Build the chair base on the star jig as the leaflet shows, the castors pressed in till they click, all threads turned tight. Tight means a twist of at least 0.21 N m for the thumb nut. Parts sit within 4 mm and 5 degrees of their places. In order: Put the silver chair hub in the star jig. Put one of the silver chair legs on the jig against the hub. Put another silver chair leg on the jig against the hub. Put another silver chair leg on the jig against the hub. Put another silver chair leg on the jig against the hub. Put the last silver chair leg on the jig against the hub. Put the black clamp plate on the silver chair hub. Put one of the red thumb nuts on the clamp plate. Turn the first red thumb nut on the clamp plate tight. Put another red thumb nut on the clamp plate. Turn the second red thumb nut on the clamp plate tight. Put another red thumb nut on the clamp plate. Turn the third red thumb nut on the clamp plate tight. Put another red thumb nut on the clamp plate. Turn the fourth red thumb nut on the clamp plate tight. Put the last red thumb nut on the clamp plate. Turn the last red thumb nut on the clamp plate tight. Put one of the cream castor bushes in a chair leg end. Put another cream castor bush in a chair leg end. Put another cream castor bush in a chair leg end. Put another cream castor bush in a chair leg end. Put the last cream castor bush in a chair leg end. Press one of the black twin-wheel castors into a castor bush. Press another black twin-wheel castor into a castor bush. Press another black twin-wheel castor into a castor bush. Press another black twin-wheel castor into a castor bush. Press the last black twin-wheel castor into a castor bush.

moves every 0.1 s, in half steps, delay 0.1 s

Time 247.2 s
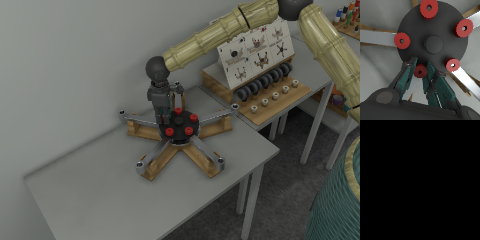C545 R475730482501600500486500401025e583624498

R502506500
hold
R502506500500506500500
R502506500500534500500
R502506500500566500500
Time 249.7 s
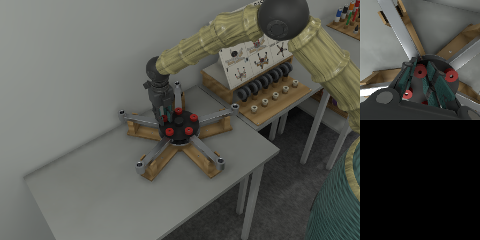C545 R475730482500600500591500541025e556600430

R502508498500590500500e495504495
R502508498500588500500e496504498
R500508498500590500500e498504504
R500508498500590500500e498504504
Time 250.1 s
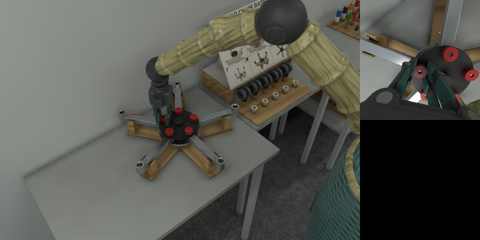C545 R475730482500600500594500466025e555600429

R500508498500590500500e496504500
R500508498500588500500e496502500
R500508498500586500500e504500515
R500508498500572500500e509498523
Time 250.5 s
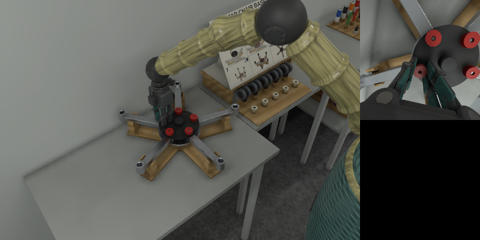C545 R475730482501600500559500419025e555600429

R500508498500542500500e506500517
hold
hold
R500508498500500500512
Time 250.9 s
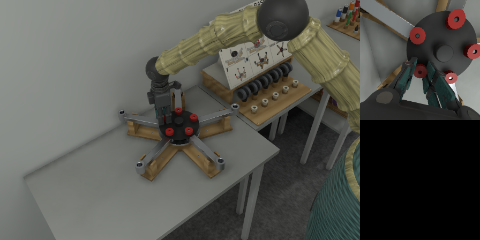C545 R475730482501600500529500404025e557600432

hold
hold
hold
hold
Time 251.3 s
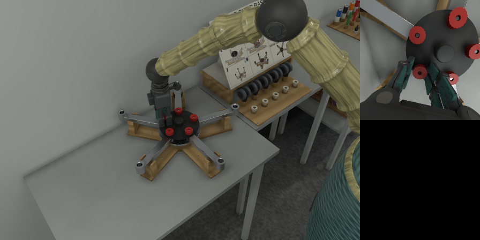C545 R475731482501600500529500404037e556600432

R500500500500474500500
R500500500500436500500
R502498500500410500500
R502498500498396500500
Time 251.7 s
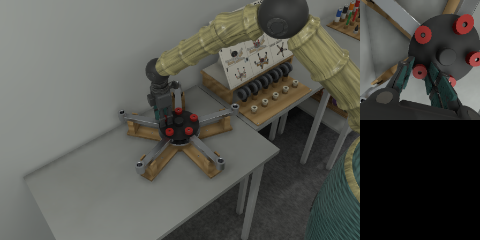C545 R475731482501600500550500413037e558600436

R500498500498392500500e535502581
R500500500500390500500
R500500500500390500500e533510578
R500498498500390500500
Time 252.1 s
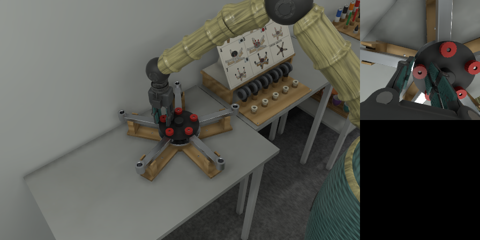C545 R475731482501600500597499476037e565600452

R500498500500390500500
R500500500498390500500e531526574
R500498500498390500500
R500500502500390500500e530532572
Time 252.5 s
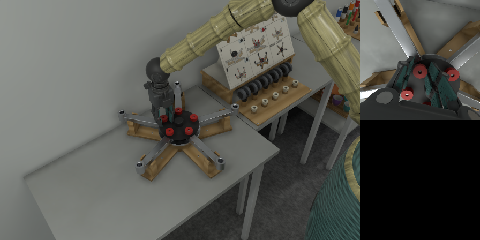C545 R475731482501600500575500566037e574605472

R500500500500390500500
R500500498500390500500
R500498500500390500500e523540559
R500498500500390500500
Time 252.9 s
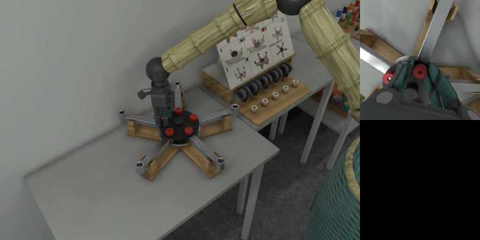C545 R475731482501600500512500599037e578611482

R500500500498390500500
R500500498500390500500e516544550
R500500500500390500500
R500500500500390500500
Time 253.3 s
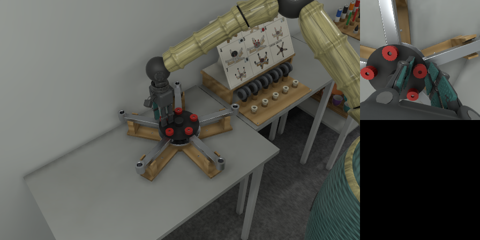C545 R475731482501600500434500575037e582620494

R500500500500392500500e512540536
R500500498500394500500
R500500500500394500500e508540531
R500498500500396500500
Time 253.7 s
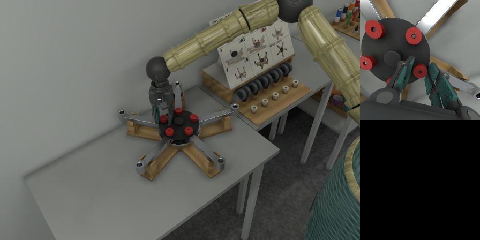C545 R475731482501600500400501492037e585631503

R500500500500412498500
R500500500500438500500e506524517
R500500498500464500479
R502500500500486500500
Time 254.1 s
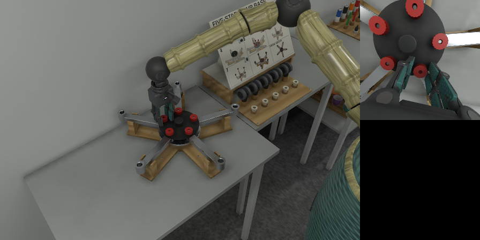C545 R475730482501600500419501441037e586635506

hold
hold
R502500500500518500500
R502500500500548500500
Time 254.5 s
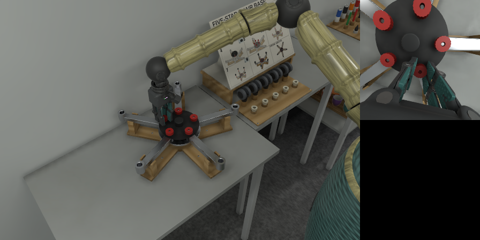C545 R475731482500600500424500436025e586636507

R502500500500576500500
R502500500500598500500e493468477
R502500500500608500500
R500500500500610500500e489464471
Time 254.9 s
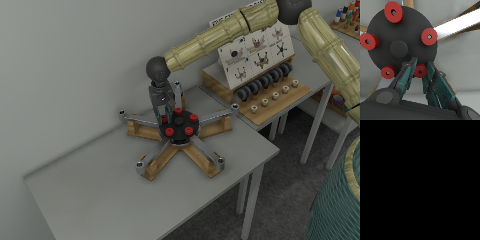C545 R475731482500600500400500492025e585628502

R500500500500610500500
R500500500500610500500e488462464
R500500500500610500500
R500500500500610500500e485460456
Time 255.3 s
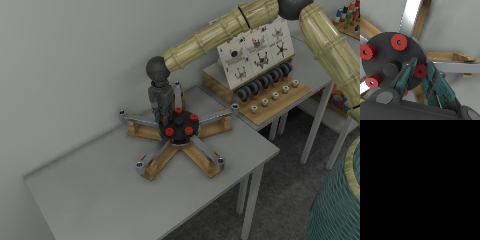C545 R475731482501600500420501560025e583622496

R500500500500608500500
R500500500500608498500e482460451
R500500500500608498500
R500500498500608498500e479464443
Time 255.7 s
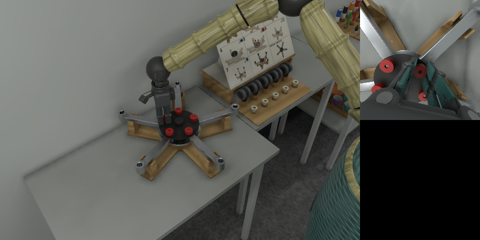C545 R475731482500600500501500600025e578611483

R500502498500608498500
R500502498500608498500e475468437
R500502498500608498500
R500502500500608498500e472474432
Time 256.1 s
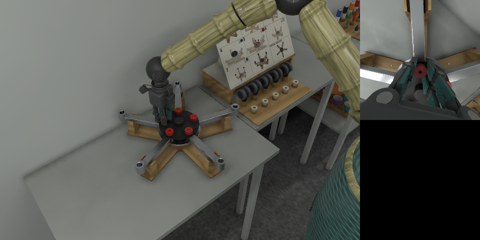C545 R475731482500600500567500574025e574606473

R500502498502610498500
R500502498502608498500e468480428
R500502498500608498500
R502502498500608498500
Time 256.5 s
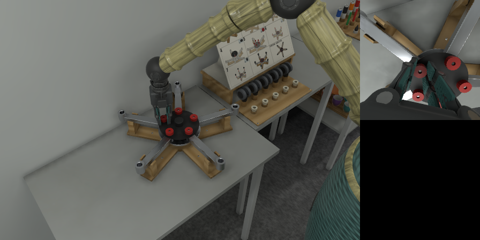C545 R475731482500600500600500501025e568601458

R502502498502608498500
R502502498502606498500e467500426
R502502498500600498500
R502502498500588498500
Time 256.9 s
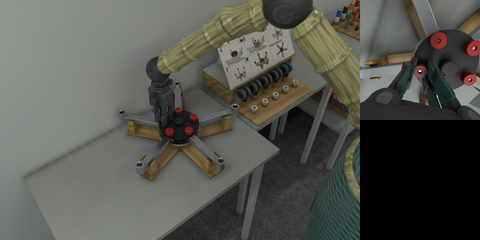C545 R475730482500600500569500427025e561599442

R502502498500560498500
R502502498500528498500
hold
hold
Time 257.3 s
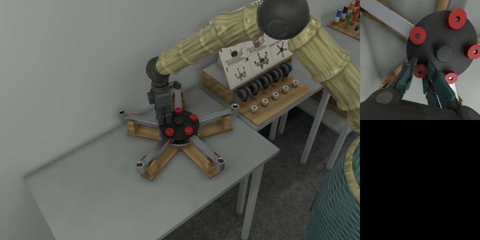C545 R475730482500600500528500404025e557600433

R502502498500498498512
hold
hold
hold
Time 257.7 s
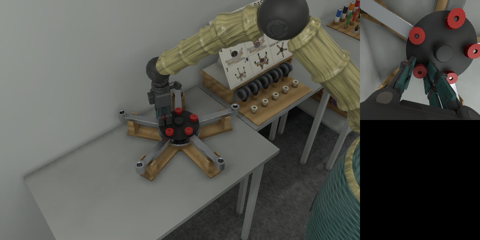C545 R475731482500600500528500404037e557600432

R498500498500492500500
R498500500500462500500
R500500500500428500500
R502500502500406500500e530494570
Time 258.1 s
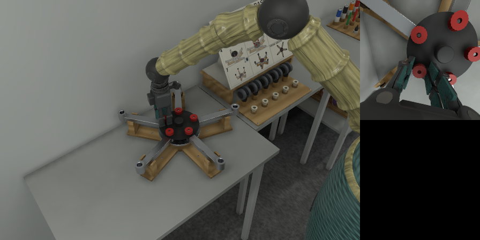C545 R475731482501600500540500408037e558600435

R502498500500392500500
R500498500498390500500
R500500498498390500500e533512578
R500500500500390500500
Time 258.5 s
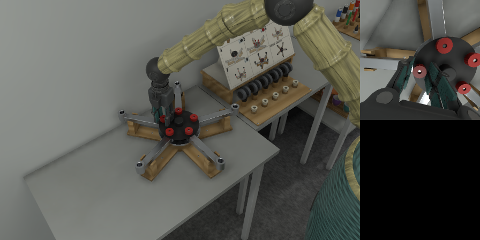C545 R475731482501600500593499462037e564599450

R500498500500390500500e531518574
R500498500500390500500
R500500500500390500500
R500500500498390500500e530532574
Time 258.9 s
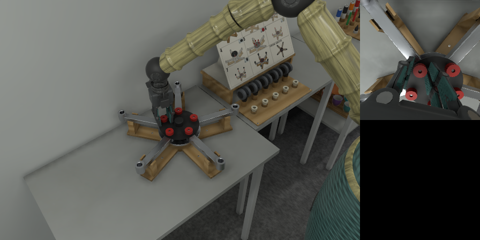C545 R475731482501600500585499553037e573604469

R500500498498390500500
R500500500500390500500
R500500500500390500500e523538561
R500500500500390500500
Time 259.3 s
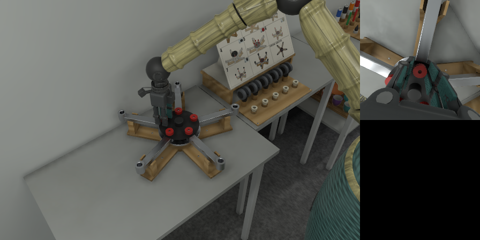C545 R475731482501600500526500597037e577610480

R500502500500392500500e520544555
R500500498500390500500
R500500500500390500500
R500500500498390500500e513542544
